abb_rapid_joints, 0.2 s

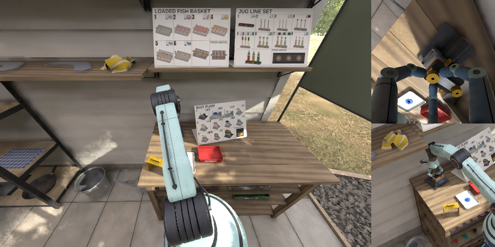R joints 80 54 58 9 67 76, 102 -649 124, 0 0 -100, -93 -36 0, 29, tips 0 -23 132, 20 11 132, -19 11 133. Torso joints 256. Base. Head -90 38. Camera -26 123 718, 0 -79 -61, -100 0 0
MoveAbsJ [79.5,54.0,58.1,9.5,66.7,75.6], vmax, fine, tool0;
g_MoveTo 29.4;
Set_thumb [0.0,-22.8,132.1];
Set_index [19.9,11.1,132.3];
Set_middle [-19.5,11.3,132.6];
Set_torso [256.2];
Set_base [0.0,0.0,0.0];
Set_head [-89.8,37.5];

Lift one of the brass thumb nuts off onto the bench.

MoveAbsJ [79.6,54.0,58.1,9.5,66.7,103.1], vmax, fine, tool0;
g_MoveTo 20.0;
Set_thumb [0.0,-17.8,132.1];
Set_index [15.9,9.1,132.3];
Set_middle [-15.5,8.3,132.6];
Set_base [-0.1,0.2,0.0];
